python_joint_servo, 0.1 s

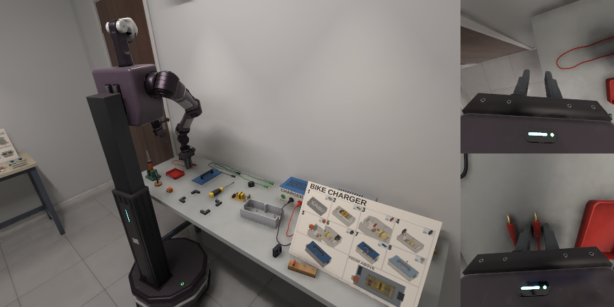R joints 55 -10 -117 45 -55 -12 65, 397 38 793, 0 -5 -100, -100 9 0, 23. L joints 81 59 -124 108 -37 -30 -83, 444 278 944, 33 3 -94, -48 -85 -19, 29. Torso joints 925. Base. Camera -793 -1095 1586, 76 50 -41, 51 -86 -9
right.servo_j([0.965, -0.169, -2.044, 0.784, -0.957, -0.217, 1.135])
right.gripper.move(0.023)
left.servo_j([1.421, 1.038, -2.161, 1.884, -0.638, -0.525, -1.443])
left.gripper.move(0.029)
torso.move(0.925)
base.move(0.000, 0.000, 0.000)

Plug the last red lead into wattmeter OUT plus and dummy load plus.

right.servo_j([0.963, -0.172, -2.046, 0.775, -0.954, -0.217, 1.134])
right.gripper.move(0.001)
left.servo_j([1.421, 1.037, -2.160, 1.882, -0.639, -0.523, -1.444])
